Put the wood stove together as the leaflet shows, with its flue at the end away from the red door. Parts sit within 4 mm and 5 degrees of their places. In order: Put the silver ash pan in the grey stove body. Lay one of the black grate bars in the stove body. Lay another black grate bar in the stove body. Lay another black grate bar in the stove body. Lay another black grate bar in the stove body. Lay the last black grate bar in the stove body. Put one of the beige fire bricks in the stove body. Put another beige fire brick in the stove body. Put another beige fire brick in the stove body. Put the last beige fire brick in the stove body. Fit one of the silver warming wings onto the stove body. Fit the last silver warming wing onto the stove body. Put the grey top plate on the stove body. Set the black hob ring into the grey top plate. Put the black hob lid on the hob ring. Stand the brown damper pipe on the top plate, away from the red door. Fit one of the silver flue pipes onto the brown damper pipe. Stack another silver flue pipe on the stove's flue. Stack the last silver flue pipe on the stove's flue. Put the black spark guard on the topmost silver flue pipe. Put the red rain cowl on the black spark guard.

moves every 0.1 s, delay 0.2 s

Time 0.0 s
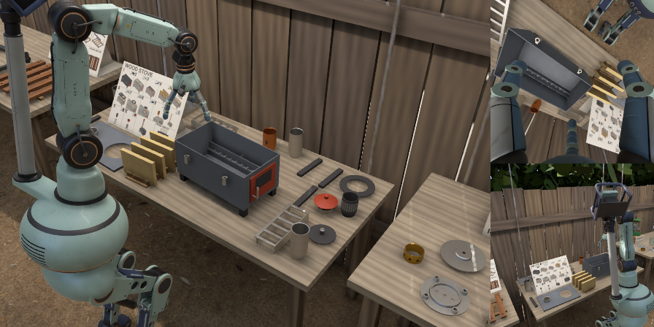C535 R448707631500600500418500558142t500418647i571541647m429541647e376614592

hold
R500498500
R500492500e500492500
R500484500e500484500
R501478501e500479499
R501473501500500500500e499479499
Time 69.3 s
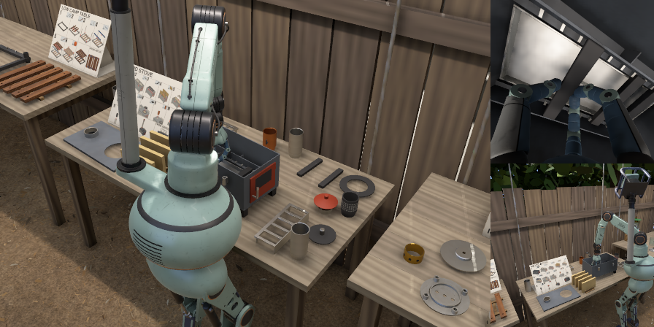C535 R469777658505600500574497433014t500473646i506508643m495508642e468630633

R500505500
R500505500
R500504500
R500504500
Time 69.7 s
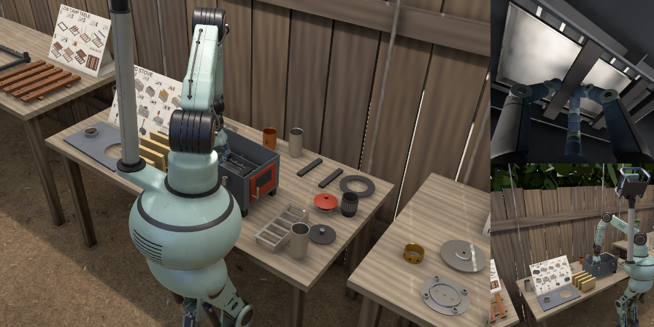C535 R469780658505600500574497433014t500473646i506508643m495508642e468632635

R500504500
R500505500
R500505500
R500504500
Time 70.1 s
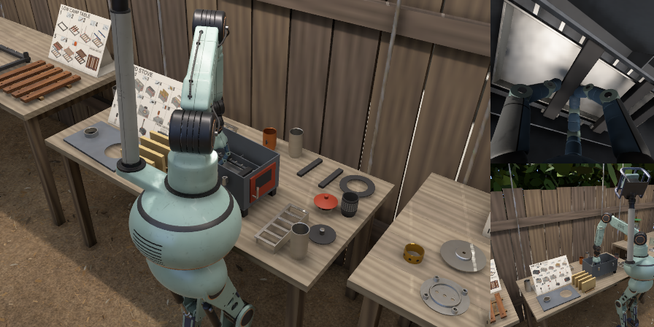C535 R469781658505600500574497433014t500473646i506508643m495508642e468634636

hold
hold
R500502500t500517493i487489490m513489490
Rt500506498i495496497m505496497
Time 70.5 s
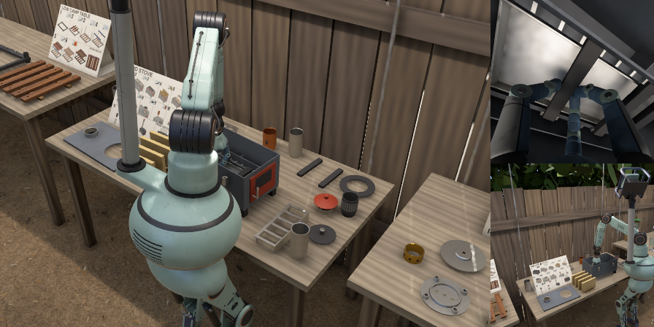C535 R469783658505600501574497433014t500474646i506508643m495508642e468636637

Rt500499500i501500500m499500500
Rt500497500i502501500m497501500
Rt500495500i504501500m496502500
Rt500492500i516506502m484506502
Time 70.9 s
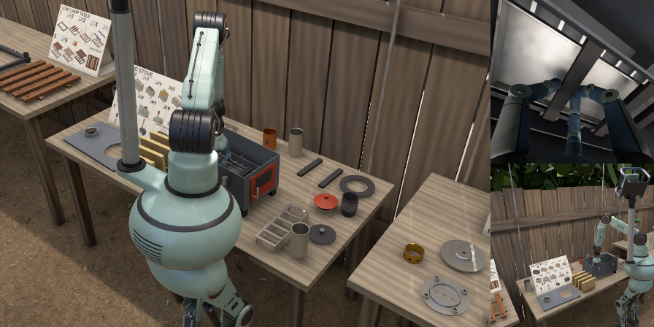C535 R469783658505600501574497432018t500472646i507509643m494509643e468636637

Rt500494501i520507503m481506503
Rt500500501i514505503m486504503
R500498500t500505501
R500488500t500505500i501500501
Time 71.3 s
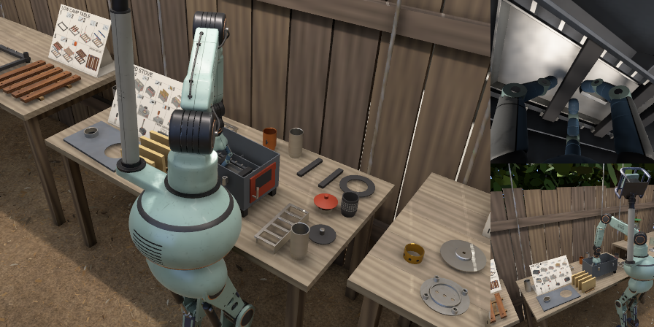C535 R469784658505600501574497433043t500465646i522515645m478514645e468636637

R500477499
R500474499i500499500m499500500
R500477500
R499488500
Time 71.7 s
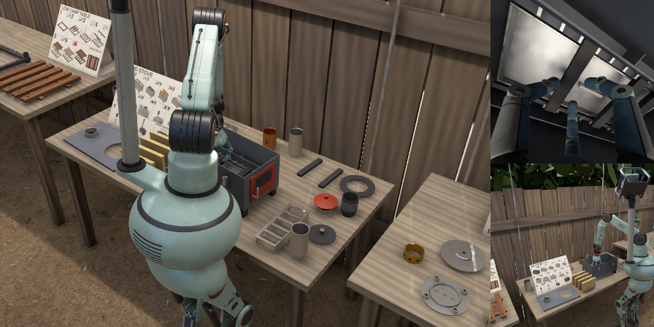C535 R469777658505600501574497433044t500470647i525515647m475515646e468632634

R499496501
R500500500
hold
R501498500t500494500i506503500m494503500
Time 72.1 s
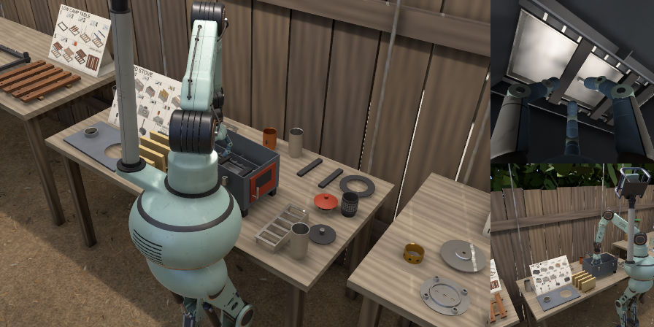C535 R469772658505600501574497433044t500470647i526515647m474515646e468626631

R501487500t500493500i507504500m493504500
R503474501t500494500
R512460503
R522452504499500501500
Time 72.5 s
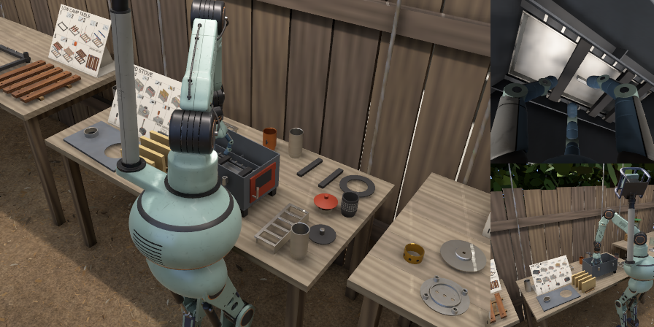C535 R469768659505600501574497433055t500464647i531518647m469518646e468625630

R533454506
R544460510
R552471512
R557479513
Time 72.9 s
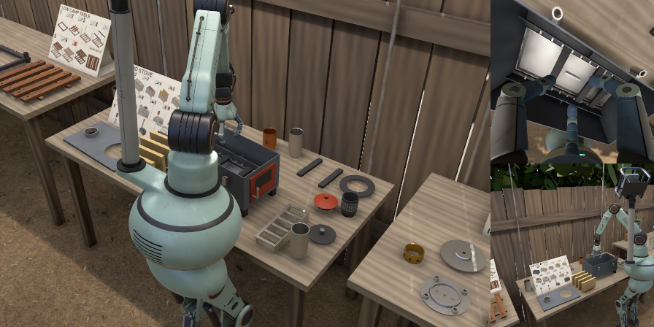C535 R481749661504600500574498433059t500463647i532519647m467519646e472612618

R559487513500500501500
R560492513
R562496513
R561501513499500500500
